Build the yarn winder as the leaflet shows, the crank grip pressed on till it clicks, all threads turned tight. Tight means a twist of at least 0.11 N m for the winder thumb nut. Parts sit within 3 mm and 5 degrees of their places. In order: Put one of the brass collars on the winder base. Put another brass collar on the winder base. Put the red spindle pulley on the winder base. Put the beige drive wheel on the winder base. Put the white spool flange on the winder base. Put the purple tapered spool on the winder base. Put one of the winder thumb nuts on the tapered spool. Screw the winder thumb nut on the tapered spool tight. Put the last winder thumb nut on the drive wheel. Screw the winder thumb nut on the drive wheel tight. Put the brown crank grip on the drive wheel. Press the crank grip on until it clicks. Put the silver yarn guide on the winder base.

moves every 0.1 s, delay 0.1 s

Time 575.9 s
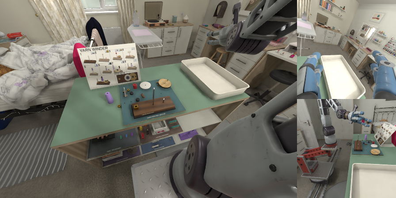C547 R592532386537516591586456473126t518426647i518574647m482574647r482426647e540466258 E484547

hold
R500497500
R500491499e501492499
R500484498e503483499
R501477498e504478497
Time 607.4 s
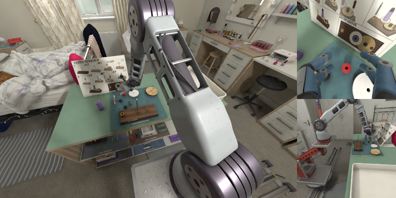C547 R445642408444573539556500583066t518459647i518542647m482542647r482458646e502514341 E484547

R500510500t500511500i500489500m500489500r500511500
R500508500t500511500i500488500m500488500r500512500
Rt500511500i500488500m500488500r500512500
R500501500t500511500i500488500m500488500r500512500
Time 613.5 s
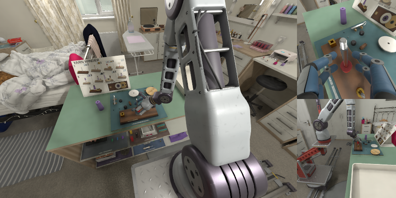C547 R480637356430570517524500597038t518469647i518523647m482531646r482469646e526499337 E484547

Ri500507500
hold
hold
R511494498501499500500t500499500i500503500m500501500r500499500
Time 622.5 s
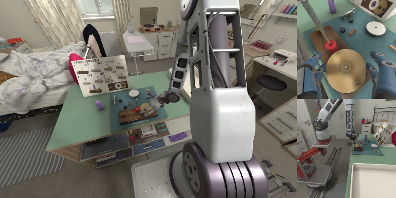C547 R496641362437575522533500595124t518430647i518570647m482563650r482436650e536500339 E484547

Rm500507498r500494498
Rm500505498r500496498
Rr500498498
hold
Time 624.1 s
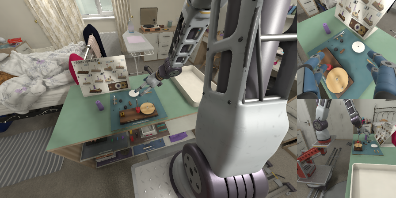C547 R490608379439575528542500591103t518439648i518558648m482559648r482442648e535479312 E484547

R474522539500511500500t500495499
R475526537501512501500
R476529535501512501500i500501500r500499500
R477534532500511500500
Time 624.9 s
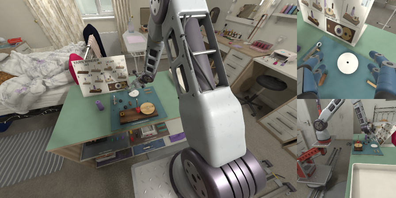C547 R468636409450574545568501574114t518435647i518565647m482565646r482435647e514505339 E484547

R489525511501503500500
R495514506
hold
hold
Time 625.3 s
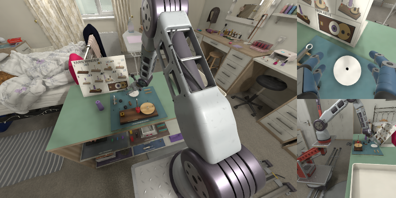C547 R465642412452574547570500572114t518435647i518565647m482565646r482435647e511511343 E484547

hold
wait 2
R501507500t500504500i500496500m500496500r500504500
R501514500t500506500i500495500m500494500r500505500
R501516500i500495500r500505500
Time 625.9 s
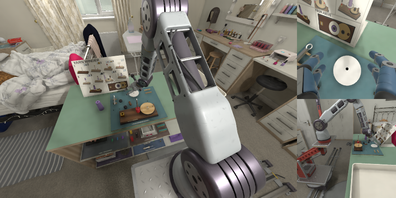C547 R466645412452574547570500572110t518437647i518563647m482563646r482437647e510514344 E484547

R500513500i500497500r500503500
R500510500t500499500m500498500
R500507500t500504501i500490501m500489501r500510501
R500504500t500499500i500499500m500499500r500501500
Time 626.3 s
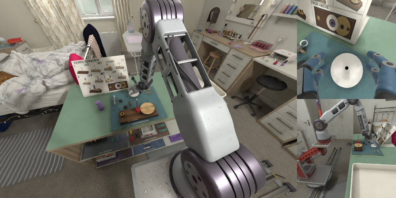C547 R466650412452574547570500572103t518440647i518559647m482558646r482441647e510517346 E484547

R500502500t500501500i500498500m500499500r500502500
Ri500504500m500505500r500496500
Rr500497500
Rt500506500i500496500m500490500r500509500
Rm500483501r500517501
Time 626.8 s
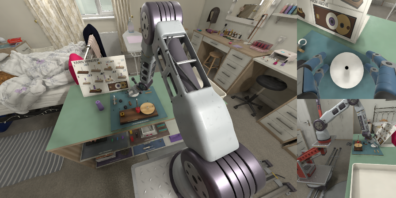C547 R466650412452574547570500572100t518442647i518558647m482557647r482442647e510517347 E484547

Rm500483501r500517501
Rm500483500r500517500
hold
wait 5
R501487495500499499500
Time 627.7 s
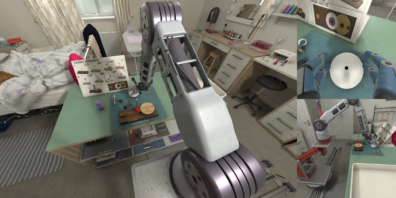C547 R466650412452574547570500572089t518447647i518553647m482550647r482450647e510517347 E484547

R503474489500498499500
R505464481500495500500
R506462474500492500500
R507459470500490500500
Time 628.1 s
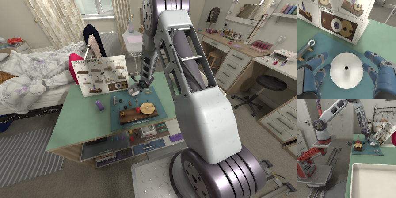C547 R467639406450574544566500575089t518447647i518553647m482550647r482450647e513505338 E484547

R508461468499489500500
R509463466499488500500
R509464465500487500500
R509466464500487500500
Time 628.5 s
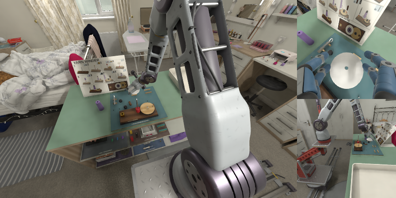C547 R470624394444574537555499584089t518447647i518553647m482550647r482450647e519493329 E484547

R509468462499487500500
R509470460499488500500
R510472459499488500500
R511478457499489500500
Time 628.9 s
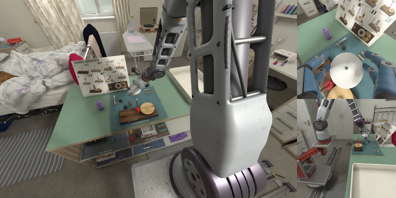C547 R474608375438574525537499593089t518447647i518553647m482550647r482450647e528479311 E484547

R511487458499491500500
R508499465500493500500
R506509476500495500500
R503509487
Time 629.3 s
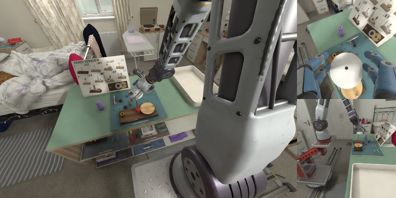C547 R478604359435574518525499597089t518447647i518553647m482550647r482450647e531475304 E484547

hold
hold
hold
R499503501
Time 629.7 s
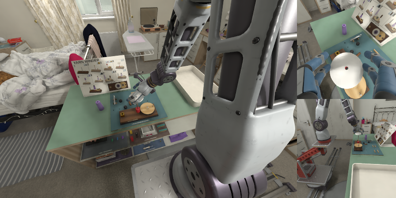C547 R479606357435574516524500597089t518447647i518553647m482550647r482450647e531475304 E484547

R499507501
R499509501
R500508500
R500505500
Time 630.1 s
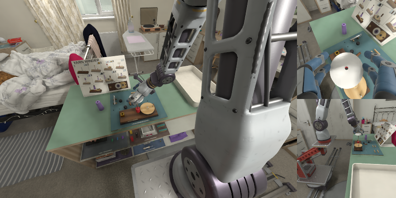C547 R479609357435574516524500597089t518447647i518553647m482550647r482450647e530477307 E484547

hold
hold
R500504500
R500509500
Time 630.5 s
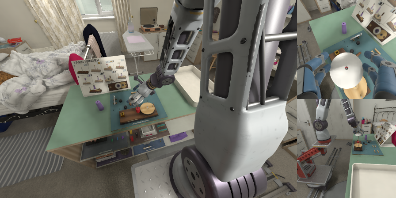C547 R479610357435574516524500597089t518447647i518553647m482550647r482450647e529477308 E484547

R500516500
R500523500
R500530501
R500533500
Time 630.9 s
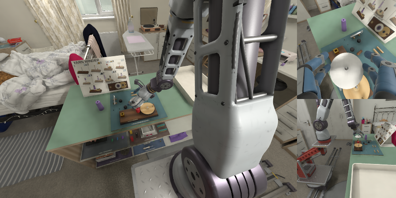C547 R479620357435574516524500597089t518447647i518553647m482549647r482450647e527483318 E484547

R500535500
R500534500
R500524500
R500513500
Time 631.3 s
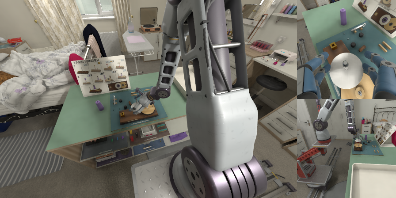C547 R479632357435574516524500597089t518447647i518553647m482549647r482450647e524491328 E484547

R500505500
hold
hold
Rt500492500i500508500m500511500r500490500
Rm500515498r500487499
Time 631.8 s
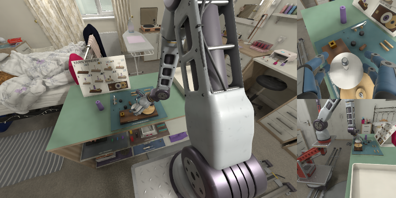C547 R479634357435574516524500597089t518447647i518553647m482549647r482450647e523494331 E484547

Rm500517497r500484497
Rm500511498r500491498
Rm500501500r500499500
Rm500497501r500503501
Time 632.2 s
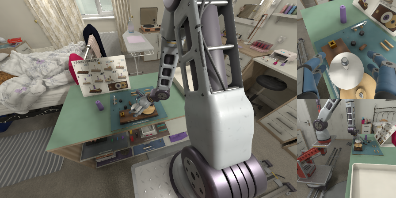C547 R479634357435574516524500597104t518440647i518560647m482566645r482435646e523494332 E484547

Rm500495501r500504501
hold
hold
R491488502t500502500i500497500m500496500r500503500
